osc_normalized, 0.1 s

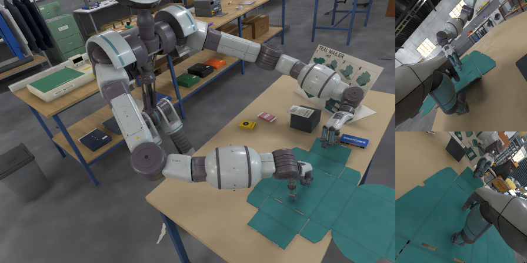R 801 11 823, 17 -1 -99, 5 100 -1, 54, tips 23 9 153, 21 112 154, 8 55 93. L 799 282 835, 11 -43 -90, 9 90 -42, 25, tips 24 -27 133, 25 -90 135, 9 -54 93. Base. Camera 1049 -662 1673, -61 52 -60, 73 67 -17

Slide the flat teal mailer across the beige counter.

[0.000, 0.000, 0.000, 0.000, 0.000, 0.000, 0.38, 0.000, 0.000, 0.000, 0.000, 0.000, 0.000, 0.000, 0.000, 0.000, 0.002, -0.003, 0.002, -0.012, 0.003, 0.002, 0.67, 0.000, -0.018, -0.001, 0.006, 0.023, -0.002, 0.000, 0.000, 0.000, 0.000, 0.000, 0.000]
